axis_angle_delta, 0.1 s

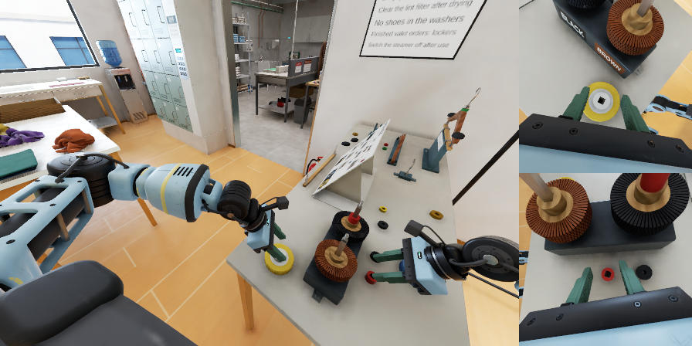R 523 -168 849, 7 57 -82, 99 -11 1, 47. L 467 88 864, 17 -54 -82, -95 -30 0, 55. Base. Camera 195 35 1323, 73 32 -60, 40 -92 0

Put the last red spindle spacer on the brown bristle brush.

right position: -0.1 0.0 -2.0; rotation: 0.02 0.02 1.00 0.5
left position: 0.0 0.0 0.0
